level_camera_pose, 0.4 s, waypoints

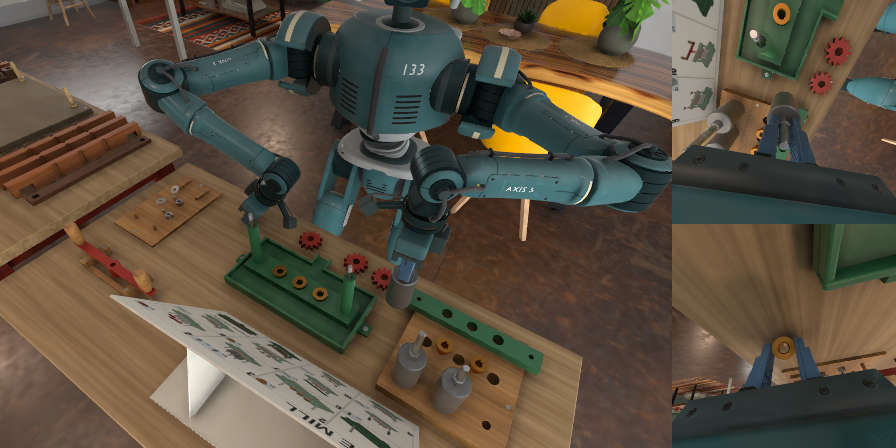R -183 654 657, -45 85 28, -53 0 -85, 29. L 148 507 388, -1 100 -1, 43 1 90, 16. Base. Camera 1475, 3 72 70, 100 -5 0
R454663414455585528447500415029 L537627347499600499543501590016 B500500500

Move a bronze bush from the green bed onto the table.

R454663414463590523447499415001 L537626347499600499543501590000
